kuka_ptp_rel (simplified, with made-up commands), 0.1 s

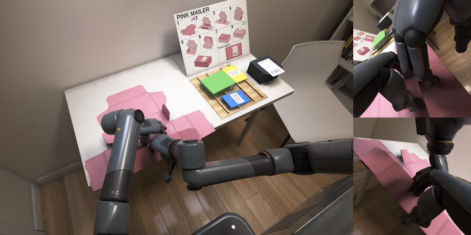R joints 25 8 -65 97 -11 -75 59, 473 130 825, 11 4 -99, 95 29 11, 55, tips 17 11 124, 27 82 125, 6 82 124, -16 80 121. L joints 29 33 -30 88 73 -74 -57, 559 119 799, 2 -1 -100, -6 100 -1, 57, tips 14 -9 123, 27 -82 125, 6 -82 125, -16 -83 121. Torso joints 660. Base. Camera 167 225 1501, 52 -28 -81, -48 -88 0

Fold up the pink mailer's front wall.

R: PTP_REL {A1 -0.05, A2 -0.37, A3 0.03, A4 -1.35, A5 -0.13, A6 0.67, A7 0.53}
R: GRIP(55.8)
L: PTP_REL {A1 0.12, A2 -0.07, A3 -0.01, A4 -0.27, A5 0.06, A6 -0.01, A7 -0.11}
L: GRIP(54.4)
